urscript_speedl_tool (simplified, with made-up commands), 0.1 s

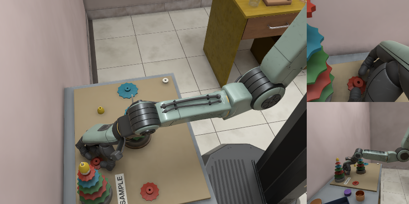R -172 764 362, -15 95 -27, -88 0 48, 18, tips 23 30 129, 23 82 131, 8 52 90, -13 48 79. Camera 782, 0 79 62, 100 0 0

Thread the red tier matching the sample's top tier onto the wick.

speedl(in_tool([0.000, 0.000, 0.000, 0.00, 0.00, 0.00]), a=5)
rq_move(228)
set_thumb([0.000, 0.000, 0.000])
set_index([0.003, -0.023, 0.000])
set_middle([0.000, 0.000, 0.000])
set_ring([0.000, 0.000, 0.000])
